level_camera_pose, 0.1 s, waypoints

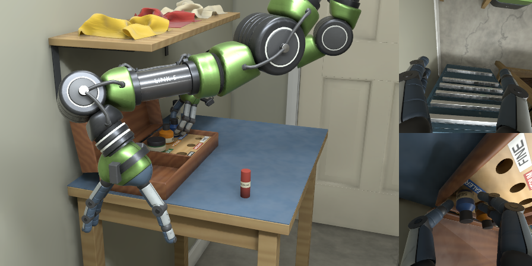R -75 503 1485, -39 90 -20, 45 0 -89, 44, tips 0 -31 145, 12 30 147, -12 31 147. L -122 434 752, 0 100 0, 95 0 -31, 126, tips 0 75 145, 12 -74 147, -12 -74 147. Base. Camera 559, 0 33 94, 100 0 0
R481626621461590480545500411044t500500500i500500500m500500500 L470609438500600500595500469126t500500500i500500500m500500500 B500500500

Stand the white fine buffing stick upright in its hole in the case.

R484622623461590480545500411046t500498500
